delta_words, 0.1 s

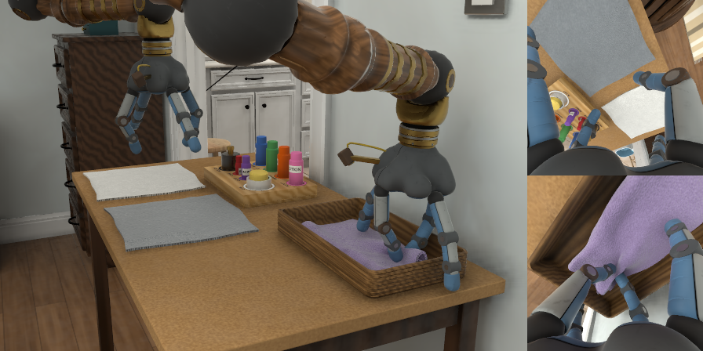R 227 379 892, -6 100 3, 91 4 42, 4, tips 0 -11 180, 116 0 177, 0 13 179, -115 0 177. L -215 265 1208, 0 100 0, -82 0 -58, 95, tips 0 57 179, 146 0 157, 0 -57 179, -144 0 159. Base. Camera 408, 0 27 96, 100 0 0

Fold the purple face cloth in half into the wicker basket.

R left 1 up 2 away 1 tipaway 0 close 4t500518489i500500499m500477485r500500500 L right 0 open 1t500499500m500501500r497500498 B500500500
